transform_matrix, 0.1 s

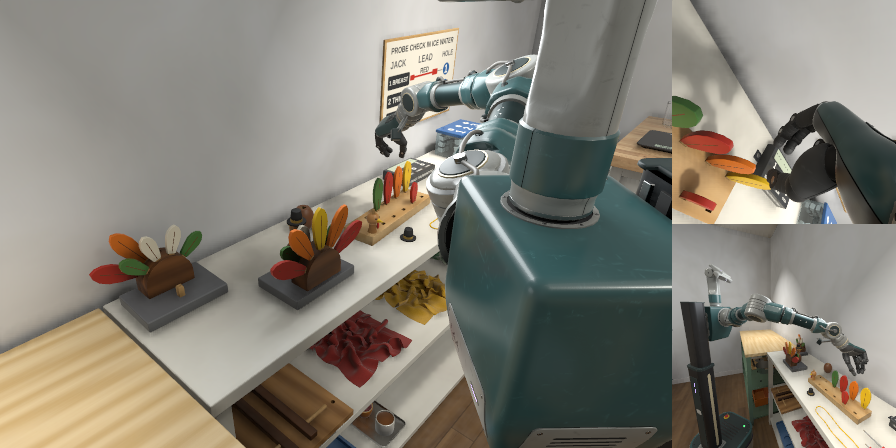R 55 -880 164, -30 -38 -87, 80 -60 -1, 26, tips 15 26 124, 24 67 125, 7 67 125, -10 40 66, -21 39 59. Base. Camera 244 363 619, -2 -88 -48, -100 2 0
matrix: 0.520 0.799 -0.302 0.055 0.703 -0.601 -0.380 -0.880 -0.486 -0.015 -0.874 0.164; gripper: 0.026; thumb: 0.015 0.026 0.124; index: 0.024 0.067 0.125; middle: 0.007 0.067 0.125; ring: -0.010 0.040 0.066; little: -0.021 0.039 0.059
base: 0.000 0.000 0.000

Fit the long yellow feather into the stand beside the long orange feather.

matrix: 0.509 0.803 -0.311 0.015 0.700 -0.596 -0.393 -0.912 -0.501 -0.017 -0.865 0.156; thumb: 0.015 0.027 0.124; index: 0.024 0.066 0.125; middle: 0.007 0.066 0.125
